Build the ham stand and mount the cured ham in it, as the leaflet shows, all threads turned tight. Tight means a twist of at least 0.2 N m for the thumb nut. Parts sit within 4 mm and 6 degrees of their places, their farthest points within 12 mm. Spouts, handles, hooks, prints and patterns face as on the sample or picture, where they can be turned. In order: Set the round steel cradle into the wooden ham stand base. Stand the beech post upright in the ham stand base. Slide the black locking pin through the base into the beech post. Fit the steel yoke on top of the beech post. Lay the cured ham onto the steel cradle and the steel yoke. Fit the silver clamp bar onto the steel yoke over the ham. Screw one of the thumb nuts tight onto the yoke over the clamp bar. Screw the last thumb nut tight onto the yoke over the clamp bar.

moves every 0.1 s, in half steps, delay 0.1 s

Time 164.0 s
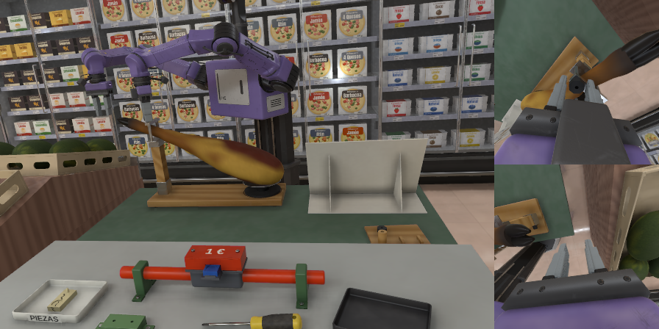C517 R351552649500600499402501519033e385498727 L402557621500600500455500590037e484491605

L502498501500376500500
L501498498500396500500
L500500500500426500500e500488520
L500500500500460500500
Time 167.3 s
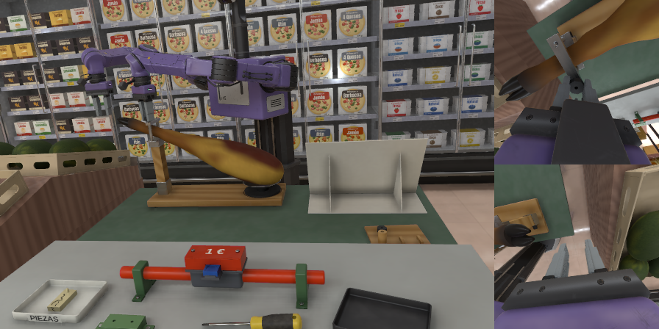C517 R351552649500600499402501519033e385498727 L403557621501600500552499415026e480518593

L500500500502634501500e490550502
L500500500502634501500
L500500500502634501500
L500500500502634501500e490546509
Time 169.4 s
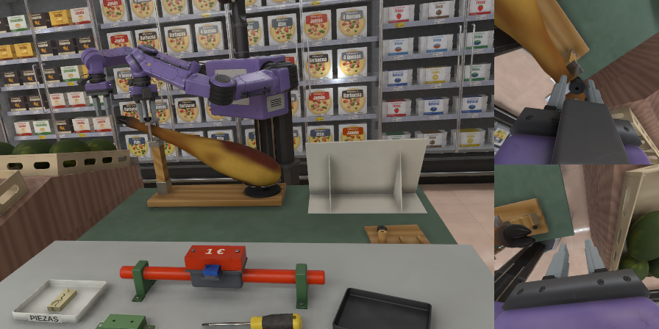C517 R351552649500600499402501519033e385498727 L402557621500600500417500444037e477532595

L500498500500368500500e509458489
L500498500500366500500
L502498501500366500500
L500498500500366500500e511456494
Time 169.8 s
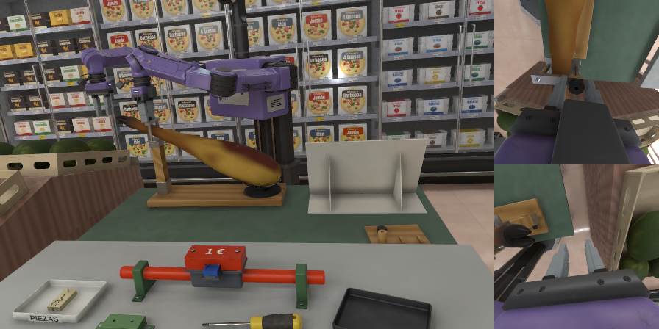C517 R351552649500600499402501519033e385498727 L402558621501600500481500402037e478525593

L500500500500366500500
L500500500500368500500e509460499
L500500500500366500500
L500498500500366500500e509458504
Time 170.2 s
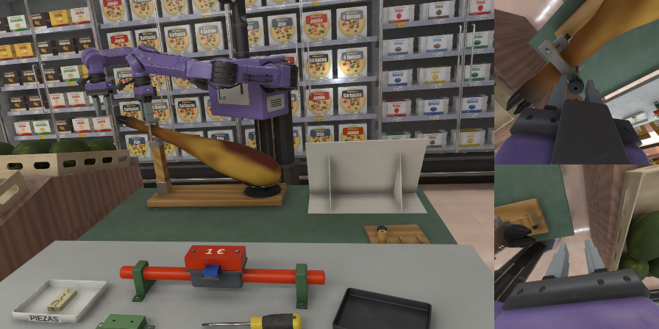C517 R351552649500600499402501519033e385498727 L402557621500600500568500427037e481514593

L502500501500366500500
L502500501500366500500e508460508
L500500500500366500500
L500498500500366500500e507460514
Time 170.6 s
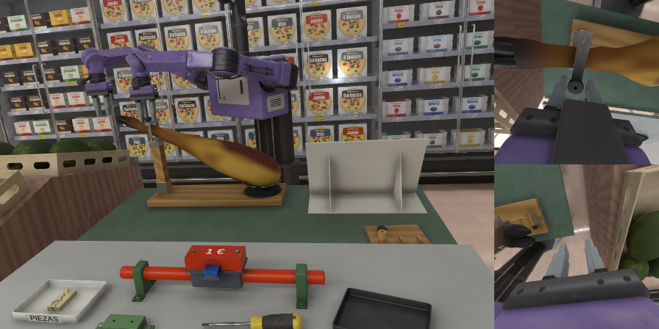C517 R351552649500600499402501519033e385498727 L402558621500600500600500502037e482506594

L501498498500368500500
L500500500500368500500
L500500500500366500500e506460522
L500498500500366500500
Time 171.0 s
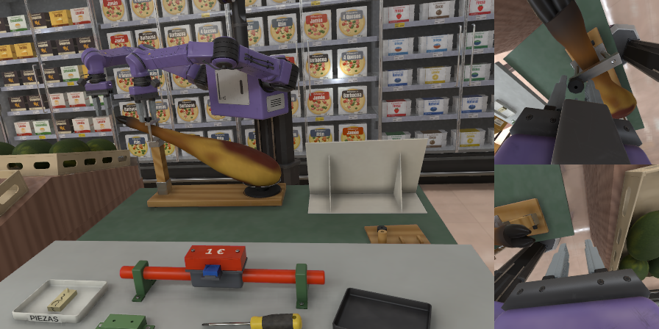C517 R351552649500600499402501519033e385498727 L402558621500600500566500575037e483498598

L502498501500366500500
L502500501500366500500e505464530
L502500501500366500500
L500500500500366500500
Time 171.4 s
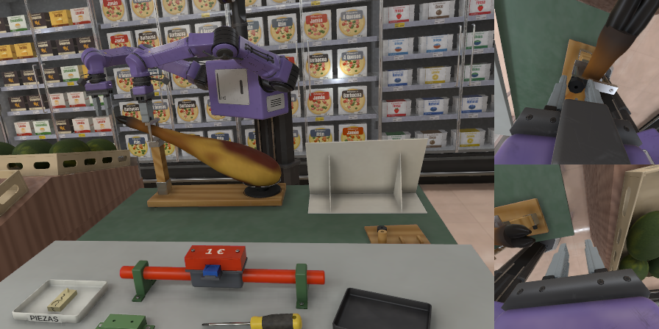C517 R351552649500600499402501519033e385498727 L402557621500600500499500600037e484493602

L501498498500368500500e502468536
L500498500500378500500
L501498498500396500500
L500500500500426500500
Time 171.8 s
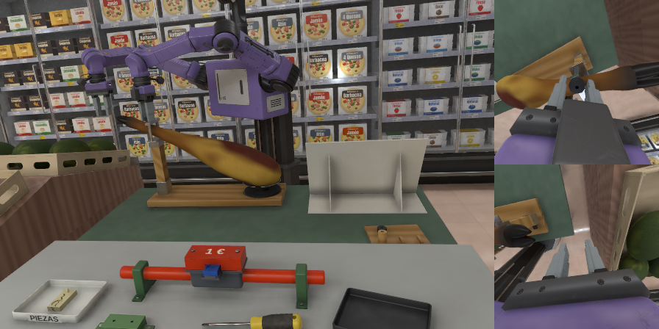C517 R351552649500600499402501519033e385498727 L402557621500600500427500568037e484487608

L500500500500460500500
L500500500
hold
L501500498500500500483
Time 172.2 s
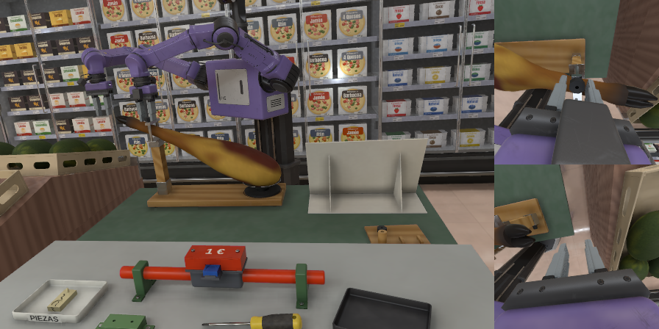C517 R351552649500600499402501519033e385498727 L402557621500600500408501540037e484485612

hold
hold
hold
L502500501500504500500
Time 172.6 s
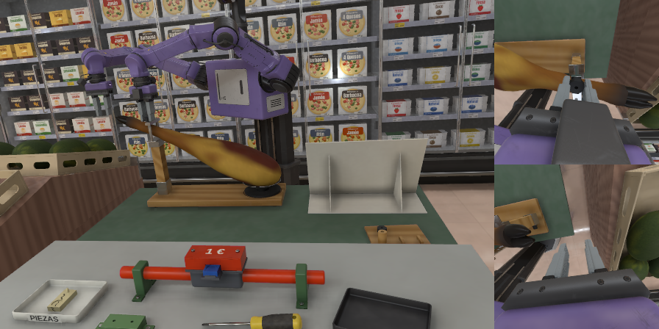C517 R351552649500600499402501519033e385498727 L402557621500600500408501540027e484485612

L502500501500510500500
L502500501500536500490e502510481
L502500501502578501500
L502500501502612501500
